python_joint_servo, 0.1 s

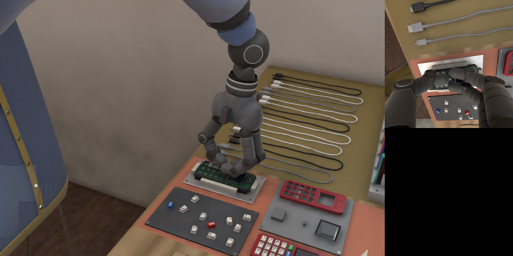R joints 132 -11 -113 106 -51 38 -134, 504 260 24, -8 -10 -99, 96 -29 -5, 0, tips 0 -12 159, 15 11 161, -15 9 159. Torso joints 484. Camera 709 -463 573, -31 80 -52, 93 37 1
arm.servo_j([2.309, -0.191, -1.977, 1.858, -0.886, 0.666, -2.347])
arm.gripper.move(0.000)
arm.move_thumb(0.000, -0.012, 0.159)
arm.move_index(0.015, 0.011, 0.161)
arm.move_middle(-0.015, 0.009, 0.159)
torso.move(0.484)

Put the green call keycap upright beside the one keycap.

arm.servo_j([2.309, -0.191, -1.977, 1.859, -0.886, 0.666, -2.346])
arm.gripper.move(0.001)
arm.move_thumb(0.000, -0.013, 0.159)
arm.move_index(0.015, 0.013, 0.161)
arm.move_middle(-0.015, 0.011, 0.159)
